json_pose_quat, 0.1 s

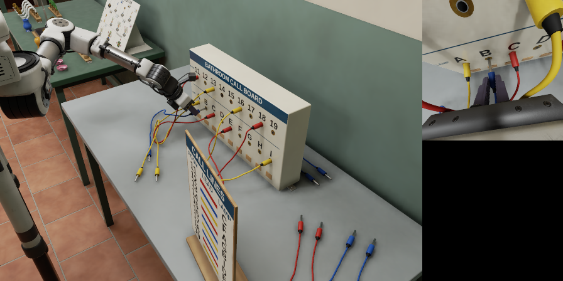R 780 33 104, 57 -1 -82, -3 -100 0, 14. Base. Camera 152 -1014 885, 44 66 -60, 82 -57 -2
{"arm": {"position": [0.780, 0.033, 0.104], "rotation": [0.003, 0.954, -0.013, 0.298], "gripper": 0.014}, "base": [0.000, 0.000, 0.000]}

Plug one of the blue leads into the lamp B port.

{"arm": {"position": [0.790, 0.031, 0.104], "rotation": [-0.002, 0.954, -0.012, 0.298], "gripper": 0.000}}
